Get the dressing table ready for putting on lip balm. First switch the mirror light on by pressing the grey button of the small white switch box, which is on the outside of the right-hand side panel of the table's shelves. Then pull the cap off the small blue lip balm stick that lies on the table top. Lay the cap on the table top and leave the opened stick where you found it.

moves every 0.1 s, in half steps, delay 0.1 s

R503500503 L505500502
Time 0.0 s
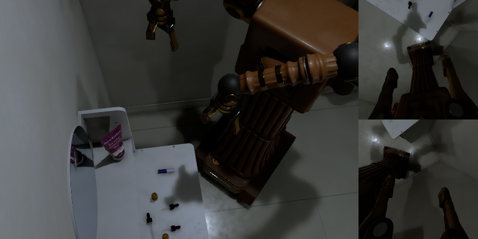C565 R493759445502600501420501560100e561666445 L542764370500600500420501560100e615679377

R501502504 L503502503
R501514504e475530479 L501514504e479544482
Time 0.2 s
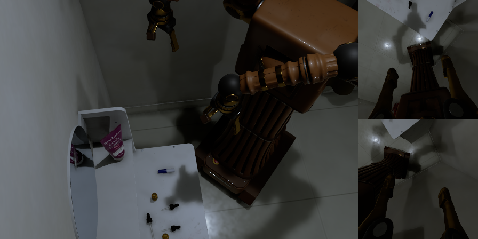C565 R493759445502600501420501560100e561666445 L543764370500600500420501560100e615679377

R501532504e477548478 L501532504e479562482
R501552504e475564479 L501552504e479578482
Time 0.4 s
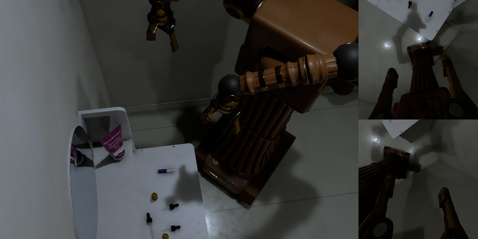C565 R493760445502600501420501560100e561666445 L543766370500600500420500560100e615680377

R501566504e471570479 L503566503e476586481
R501564504e471570479 L503566503e477586483
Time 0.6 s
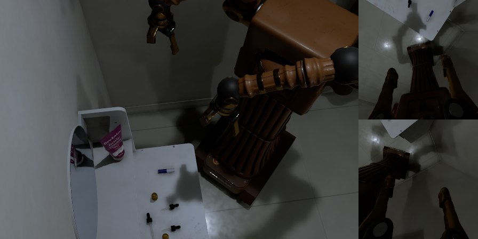C565 R493764445502600501420501560100e561670445 L542770370500600500420500560100e615683377

R501562504e473570478 L503564503e479586482
R503556503e477570478 L503556503e481584483
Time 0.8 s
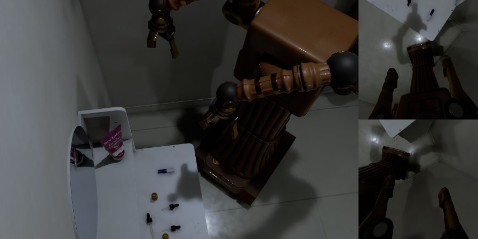C565 R493770445502600501420501560100e560674445 L543776370501600500420501560100e615688377

R503556503e477570478 L503556503e481584482
R503554503e477570478 L503554501e481582483
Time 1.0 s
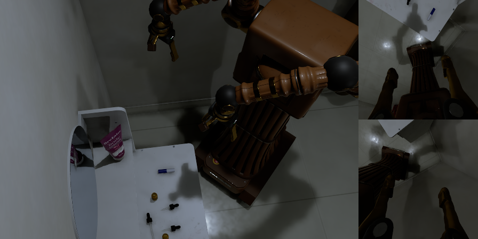C565 R493774445502600501420501560100e560679445 L543780370501600500420501560100e614693377

R501552502e478568480 L501552502e481582483
R501544502e482568481 L501542502e484580485
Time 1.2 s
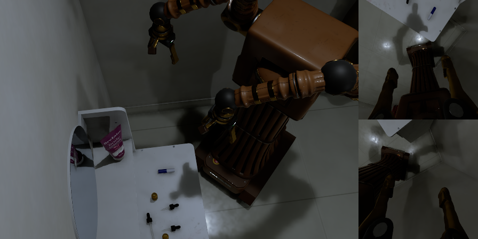C565 R493779445502600501420501560100e560683445 L543785370501600500420501560100e614697377

R501528504e484556480 L503528503e486566484
L503512503
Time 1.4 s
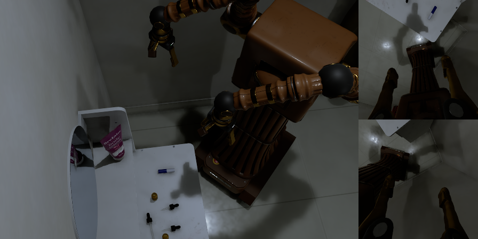C565 R493783445502600501420501560100e560687445 L542788370501600500420500560100e614702377

hold
hold
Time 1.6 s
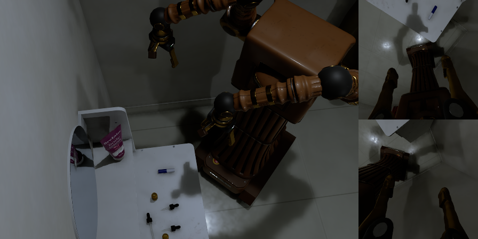C565 R493783445502600501420501560100e561691445 L543789370500600500420500560100e615704377

hold
R488506491494506500460 L501510496502500506460
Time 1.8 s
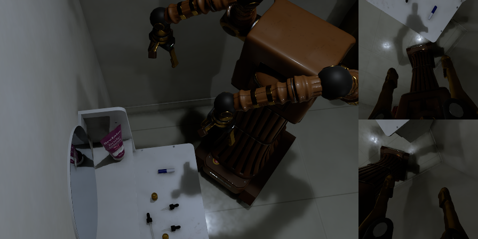C565 R493784445502600501420501560100e561691445 L542789370500600500420500560100e615705377

R475514479487512500460 L499518485507502512460
R454526461478522499460 L495534470513504523460
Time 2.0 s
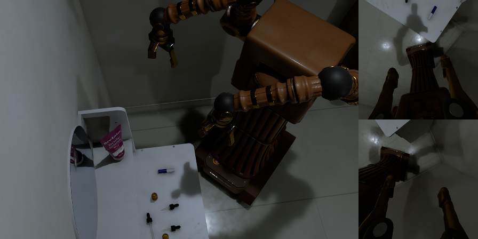C565 R493784445502600500421502561092e560691445 L542790370499600500420499560091e615705377

R439536448471530498460 L491544457518504532460
R428542437465536498460 L488552449522504537473
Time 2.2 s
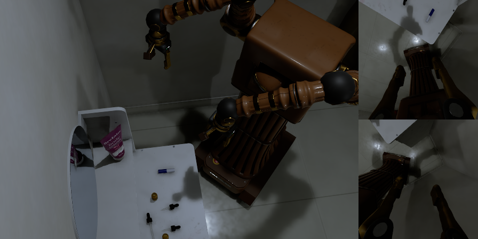C565 R489786442502600494425505565053e557691446 L542792367493600504421492561053e616705374

R424544432463538498460e386534497 L487554447522504539500
R422544430461540499470e388538496 L487554447523504541500
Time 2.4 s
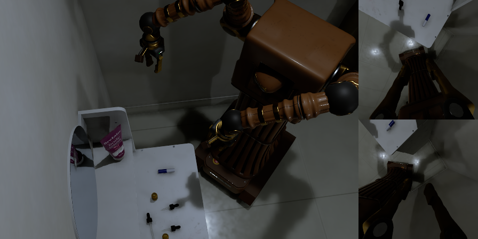C565 R483790436502599485431512572020e549691447 L541797363484598510423481561036e619707367

R422542430462540501500e392544496 L489554446523506541500
R423542428461540499500e394546500 L489554446523504541500
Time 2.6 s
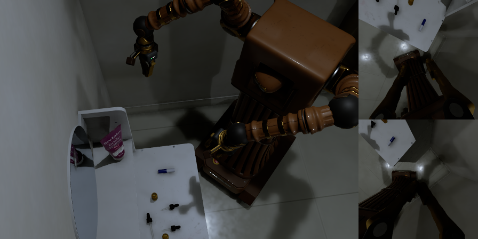C565 R477793431501597475439520577000e542693448 L539801359473595517427469560036e623711359

R423542428462540501500e397550503 L489554446523506541500
R423540428461540499500e401554504 L489554446523504541500
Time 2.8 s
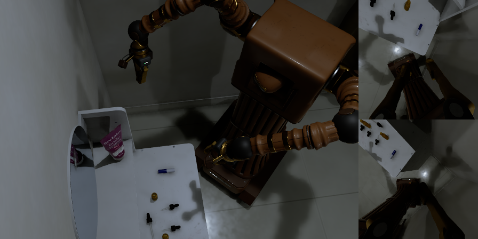C565 R471796425498594466448528580000e535695450 L538805354464590523432457559036e627717351

R425540427462540501500e404560505 L491554446522504539500
R426538425460540500500e408564504 L491554446522504539500
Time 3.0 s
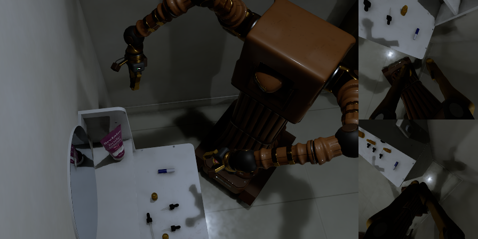C565 R465800419494590457456536582000e528698452 L537810350455584530438446557036e631725343

R427538422460540500500 L491552446522504539500
R429536421460540500500 L491552446523504541500
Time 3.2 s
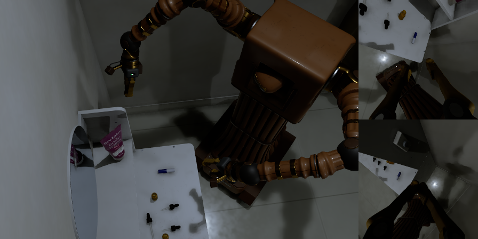C565 R459803413490585449465545582000e522701454 L536814346447577535444437554036e635735337

R432534418462540501500 L492552443523504541500
R442530421464538500500 L492554443523504541500
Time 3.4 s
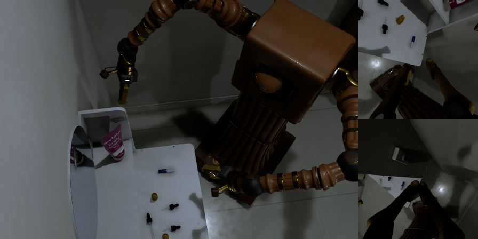C565 R453806406484580442474554580000e515705456 L535818341440569541452428551036e638746332

R452526426468534499500e438574486 L493552445522504539500
R464520436475526501500e454566472 L496546455519502536500
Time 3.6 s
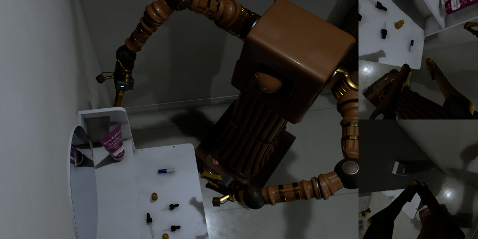C565 R448809399478574436482561577000e510709458 L534822336434559546461420546036e641758330

R477512449483518500500 L500534466515502529500
R490506467 L501522480
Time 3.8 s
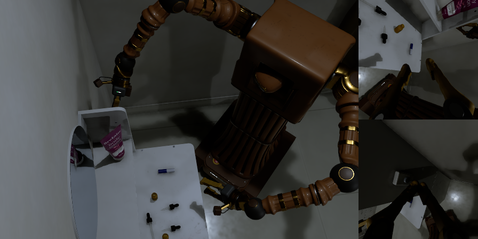C565 R445811394474570433488566574000e506713458 L533826332429550550469415542036e642769329

hold
L501502502501500504500
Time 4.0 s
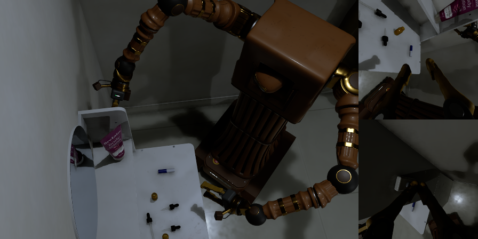C565 R444811391473568432490568573000e505715457 L533828330427545551474412540036e643775330

hold
hold
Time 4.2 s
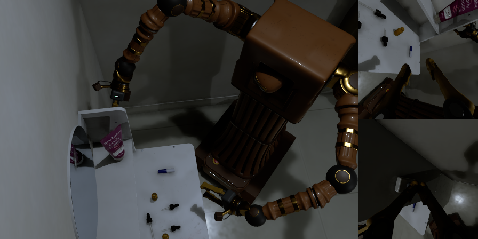C565 R444811391472568432490568572000e505715457 L533828330426544551475412540036e642776330

hold
hold
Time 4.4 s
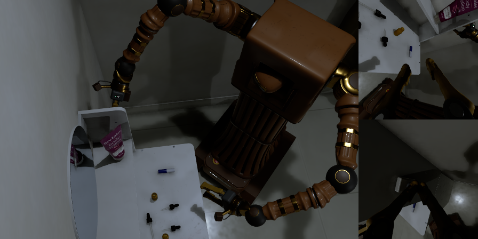C565 R444811391472568432490568572000e505715457 L533828330426544551475412540036e642776330

hold
R505498507 L504496505
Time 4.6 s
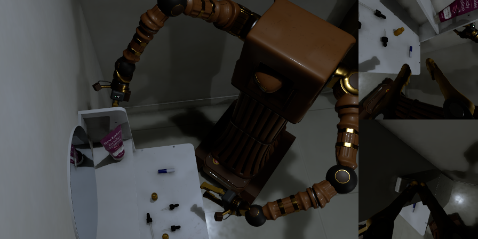C565 R444811391472568432490568572000e505715457 L533828330426544551475412540036e642776330

hold
hold
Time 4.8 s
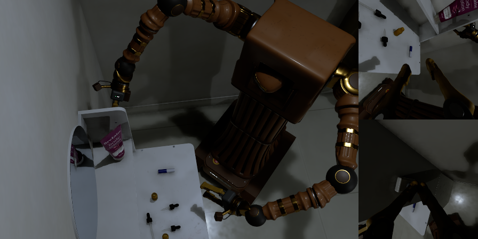C565 R444811391472568432490568572000e505715457 L533828330426544551475412540036e642776330

L504496505
hold
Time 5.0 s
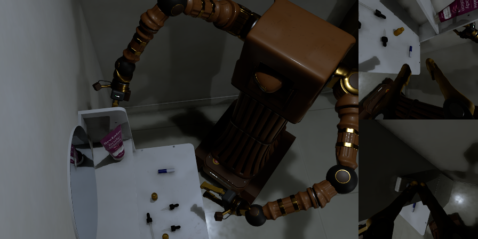C565 R444811391472568432490568572000e505715457 L533828330426544551475412540036e642776330

hold
R506498504
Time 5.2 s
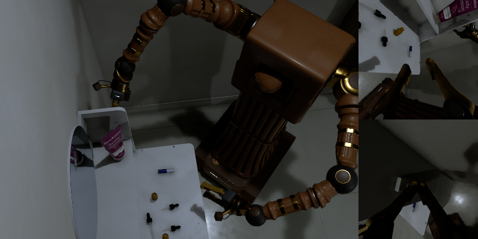C565 R444811391472568432490568572000e505715457 L533828330426544551475412540036e642776330

R506496500
R508496497501500502500
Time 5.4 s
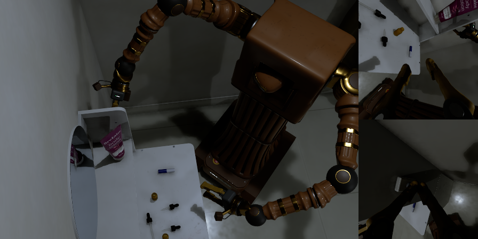C565 R444811391472568432490568572000e505715457 L533828330426544551475412540036e642776330

R506494494
R505494492
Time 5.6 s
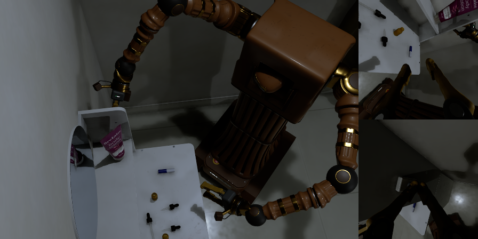C565 R444811390472568432490568573000e505715457 L533828330426544551475412540036e642776330

R505494492
R507498489
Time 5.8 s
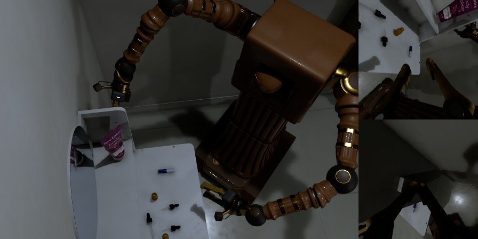C565 R444810389472568432490568573000e505715457 L533828330426544551475412540036e642776330

R507498489
R508498487
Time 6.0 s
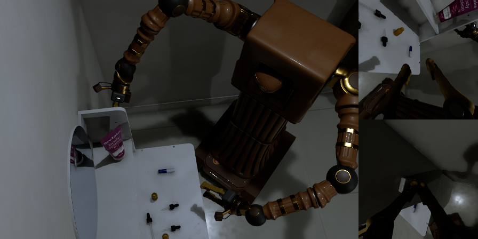C565 R444810389472568432490568573000e505715456 L533828330426544551475412540036e642776330

R508498487
R506500504
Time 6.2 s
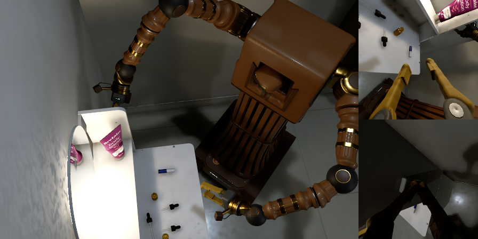C565 R445810388472568433490568573000e506715455 L533828331426544551475412540036e642776330

hold
hold
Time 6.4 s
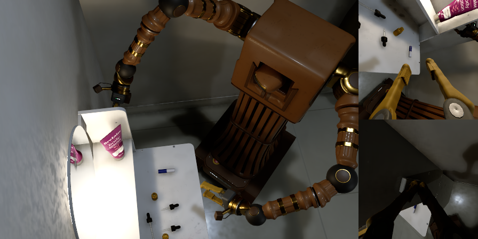C565 R445810388472568433490568573000e506715455 L533828331426544551475412540036e642776330

hold
hold
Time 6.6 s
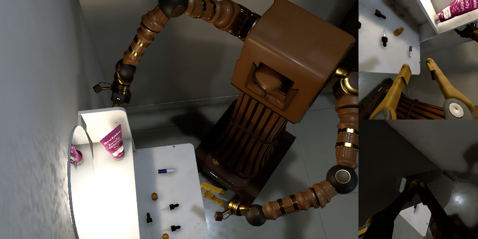C565 R445810388472568432490568573000e505715456 L533828330426544551475412540036e642776330

hold
R518506519
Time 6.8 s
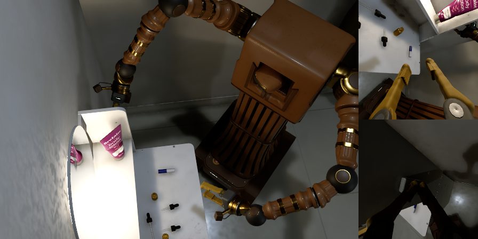C565 R445810388472568432490568573000e505715456 L533828331426544551475412540036e642776330

R536514536
R571532544510500498500e507500483
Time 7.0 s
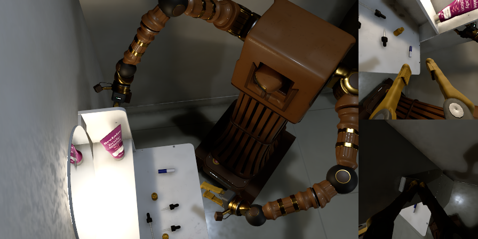C565 R445811389472568432490568573000e505715456 L533828330426544551475412540036e642776330

R604548541520500497500
R629562521532498495500
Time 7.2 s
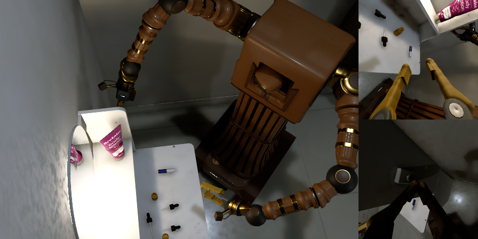C565 R450813393472569434490567574000e506714458 L533828331426544551475412540036e642776330

R640572500540498494500
R642578481544498493500
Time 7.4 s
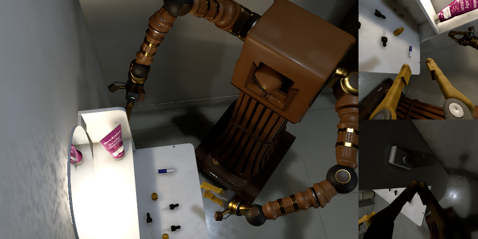C565 R460818394473575440491560579000e510711454 L533828330426544551475412540036e642776330

R640584464546498492540
R635586449546498492500
